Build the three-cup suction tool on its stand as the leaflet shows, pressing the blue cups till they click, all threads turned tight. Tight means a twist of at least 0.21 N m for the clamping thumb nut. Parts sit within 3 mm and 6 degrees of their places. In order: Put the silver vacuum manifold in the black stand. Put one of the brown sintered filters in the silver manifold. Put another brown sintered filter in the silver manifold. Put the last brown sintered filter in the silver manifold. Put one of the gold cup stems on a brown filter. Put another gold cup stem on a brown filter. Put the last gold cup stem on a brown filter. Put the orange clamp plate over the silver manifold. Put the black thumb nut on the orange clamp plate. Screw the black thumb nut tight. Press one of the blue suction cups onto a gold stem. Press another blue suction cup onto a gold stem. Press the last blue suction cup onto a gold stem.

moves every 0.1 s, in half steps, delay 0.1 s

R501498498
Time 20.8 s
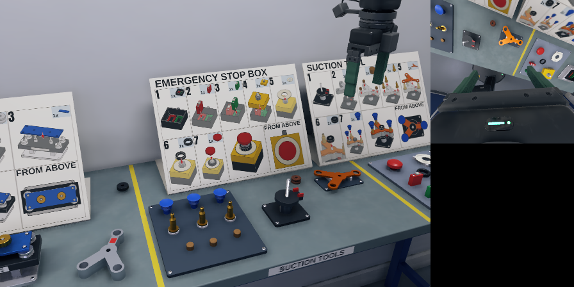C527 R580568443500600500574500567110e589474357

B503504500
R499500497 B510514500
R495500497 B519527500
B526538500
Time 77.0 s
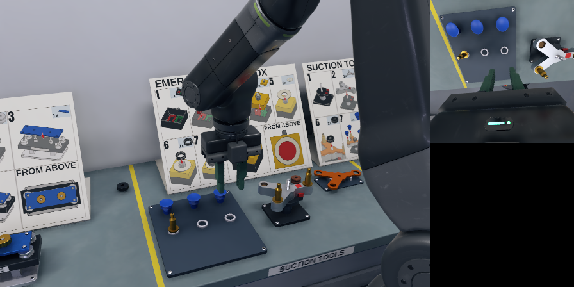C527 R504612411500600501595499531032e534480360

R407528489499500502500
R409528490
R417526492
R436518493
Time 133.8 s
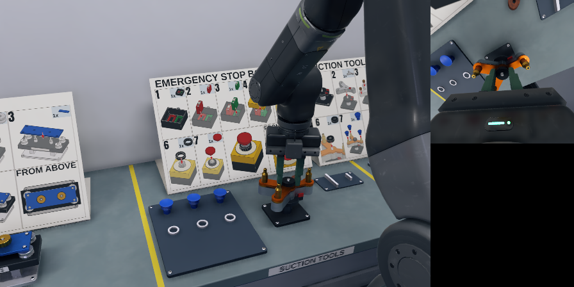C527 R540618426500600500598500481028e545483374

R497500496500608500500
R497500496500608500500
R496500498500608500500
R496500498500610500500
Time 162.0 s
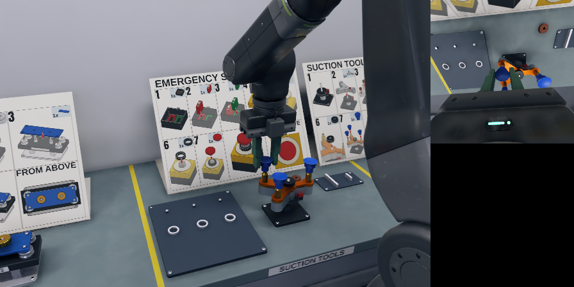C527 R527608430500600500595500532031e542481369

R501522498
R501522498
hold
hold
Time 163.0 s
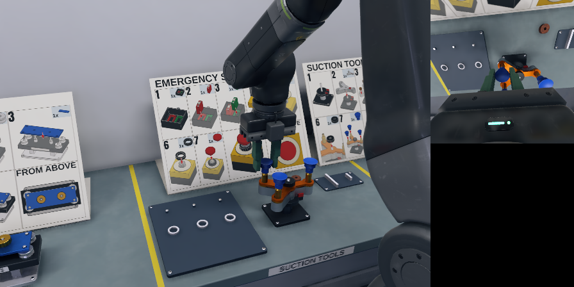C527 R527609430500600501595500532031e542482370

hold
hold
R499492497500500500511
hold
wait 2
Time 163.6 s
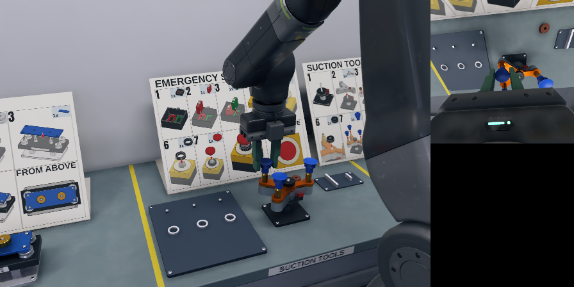C527 R527609430500600500595500532034e542482370

hold
hold
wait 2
R501478498
R502456496
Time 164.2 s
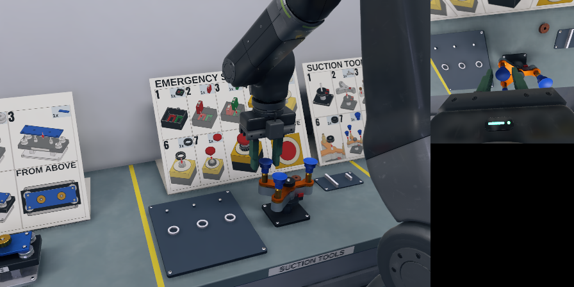C527 R527608430500600500595500532042e542482369

R501438485
R498432468500500500518
R495436446
R495446430
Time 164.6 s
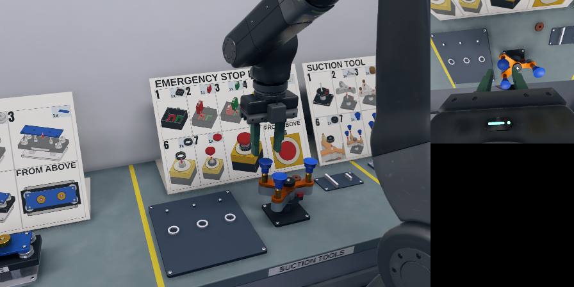C527 R526597427500600500595500532042e547477360

R496460436
R498474454
R498488477
hold
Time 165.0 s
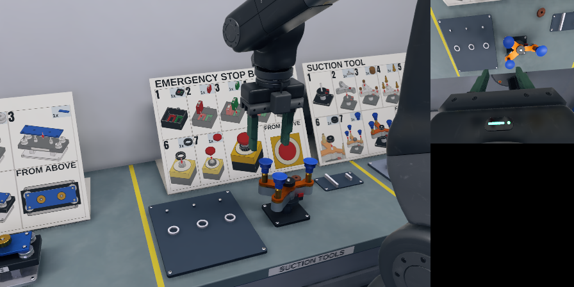C527 R526588415500600501595500532060e553473346

hold
hold
hold
hold
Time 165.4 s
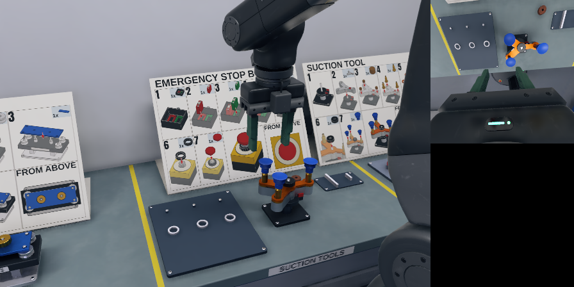C527 R526587414500600500595500532060e553473346

hold
hold
hold
hold
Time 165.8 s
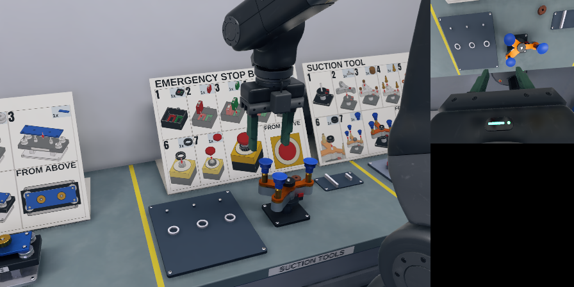C527 R526587414500600500595500532060e553473346

hold
hold
hold
hold
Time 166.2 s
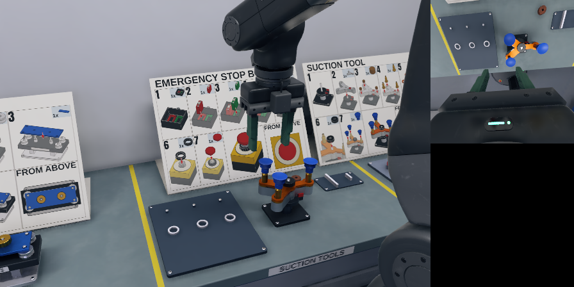C527 R526587414500600500595500532060e553473346

done
